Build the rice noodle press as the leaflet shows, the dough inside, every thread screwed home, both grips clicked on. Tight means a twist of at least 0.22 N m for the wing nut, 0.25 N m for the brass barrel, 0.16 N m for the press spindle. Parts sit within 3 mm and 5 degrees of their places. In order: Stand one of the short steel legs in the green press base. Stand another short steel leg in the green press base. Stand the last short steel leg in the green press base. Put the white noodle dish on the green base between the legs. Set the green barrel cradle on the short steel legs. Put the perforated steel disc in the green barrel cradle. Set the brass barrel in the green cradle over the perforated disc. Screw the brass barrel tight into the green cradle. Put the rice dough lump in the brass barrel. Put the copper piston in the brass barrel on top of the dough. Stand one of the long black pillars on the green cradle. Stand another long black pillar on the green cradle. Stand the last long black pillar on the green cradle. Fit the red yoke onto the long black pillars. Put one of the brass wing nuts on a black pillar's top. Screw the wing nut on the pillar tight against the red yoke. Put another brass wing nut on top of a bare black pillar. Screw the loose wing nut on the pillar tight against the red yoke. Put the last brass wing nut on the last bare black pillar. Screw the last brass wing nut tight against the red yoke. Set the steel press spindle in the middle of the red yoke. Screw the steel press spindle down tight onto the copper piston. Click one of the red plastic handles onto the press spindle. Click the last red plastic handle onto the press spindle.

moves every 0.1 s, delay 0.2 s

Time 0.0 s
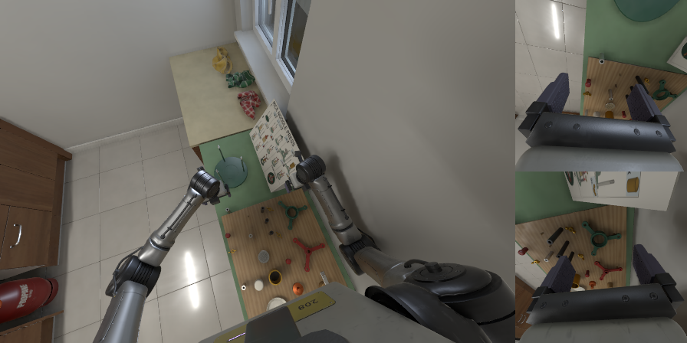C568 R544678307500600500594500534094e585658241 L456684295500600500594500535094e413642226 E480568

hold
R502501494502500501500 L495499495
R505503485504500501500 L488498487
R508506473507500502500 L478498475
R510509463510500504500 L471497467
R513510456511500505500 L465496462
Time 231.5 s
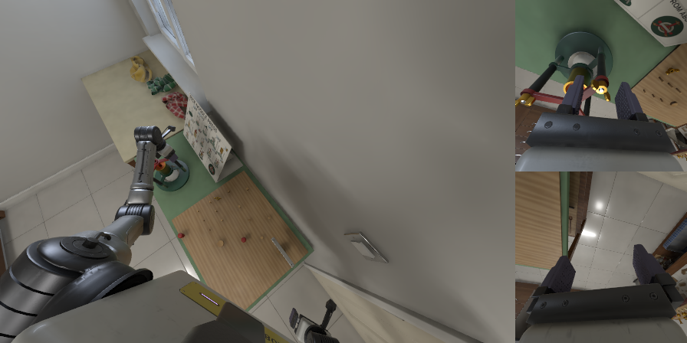C568 R547692184500600500589500455094e531621107 L395691347500600500588500453052e402648266 E527568

hold
L500500500500500500474
hold
hold
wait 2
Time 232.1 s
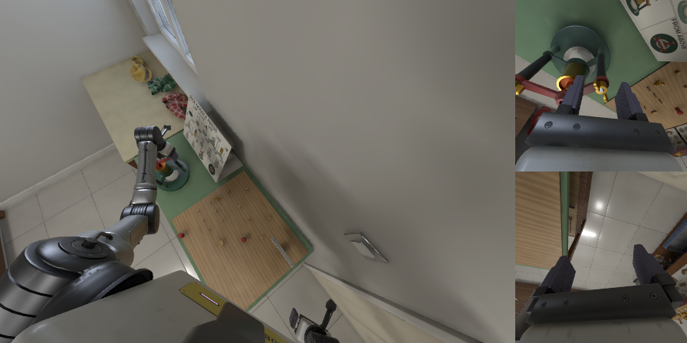C568 R547692184500600500589500455094e531621107 L395691347500600500594500467052e406649266 E527568

hold
hold
hold
L499500500500503500500
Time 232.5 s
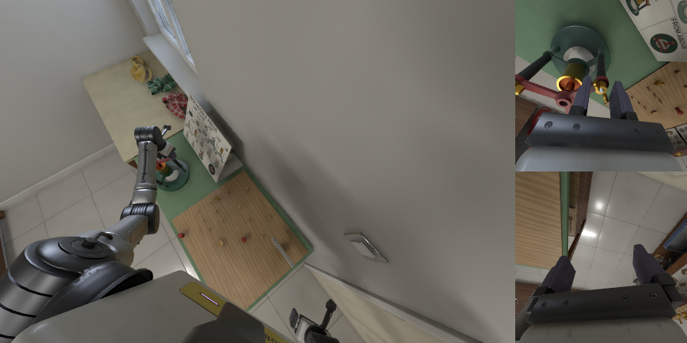C568 R547692184500600500589500455094e531621107 L395691347500600500594500466028e406649266 E527568

L499500500500519500500
L499500500500535500500
L499500500500543500500
L499500500500544500500
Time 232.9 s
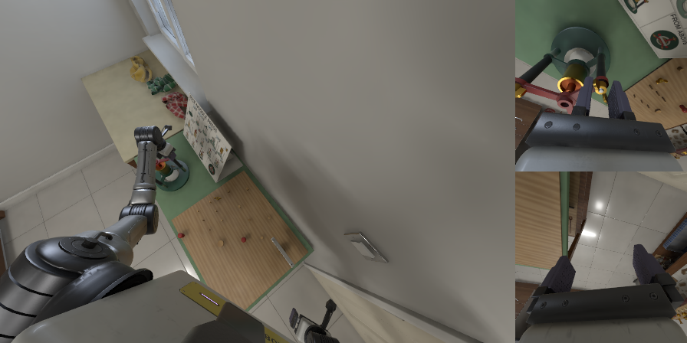C568 R547692184500600500589500455094e531621107 L395691347500600500590500456027e404649266 E527568

L499500500500545500500e479489500
L499499500500545500500
L499499500500545500500
L499499500500542500500
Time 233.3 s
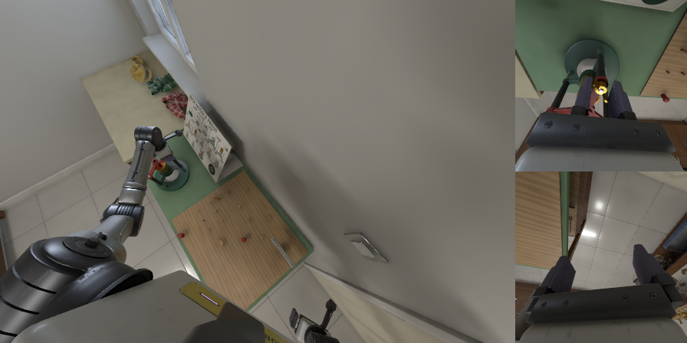C568 R547692184500600500589500455094e531621107 L395691347501600500547500411030e394644266 E527568

L500499500500527500500
L501500500500511500500
hold
hold
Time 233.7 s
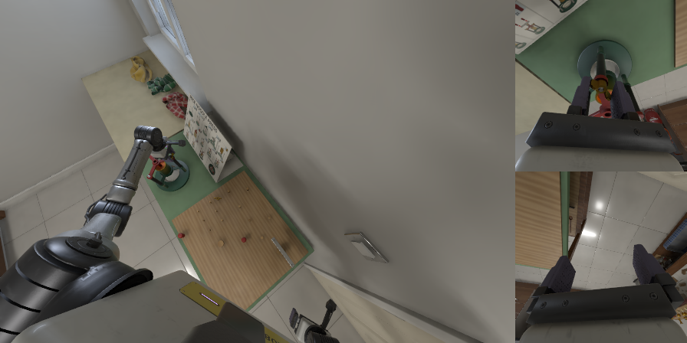C568 R547692184500600500589500455094e531621107 L395691347500600500495500400035e387639266 E527568

hold
L501500500501494500510
L502497499501485500500
L505485497500480500500
L510473492500478500525e508508493
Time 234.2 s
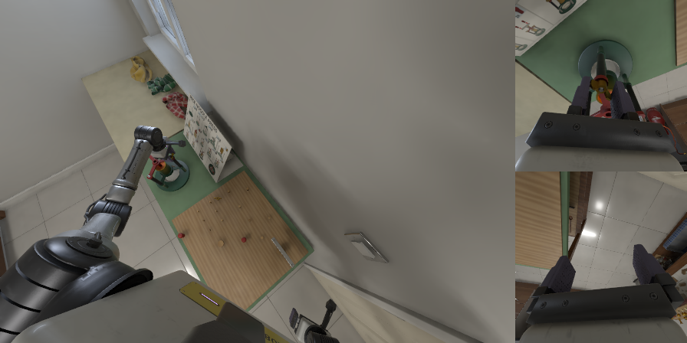C568 R547692184500600500589500455094e531621107 L395691347500600500497500400034e387640266 E527568

L523480481500475500500e516516483
L538497471500472500500e526523475
L544511467500471500500e533525471
L543519468500471500500e537524470
